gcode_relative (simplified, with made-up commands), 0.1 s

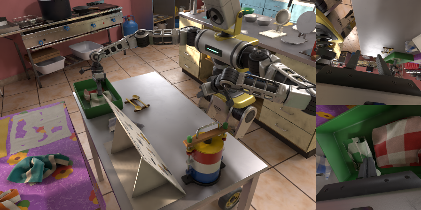R 596 -395 64, 14 25 -96, -10 -96 -27, 3. L 279 140 207, -13 -70 -71, 98 -18 0, 48. Base. Camera 920 800 757, -43 -71 -56, -84 53 -4

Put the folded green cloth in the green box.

T1 G91 G1 X-0.7 Y-3.5 Z-4.4 A0.6 B-0.2 C-0.1 S3.7
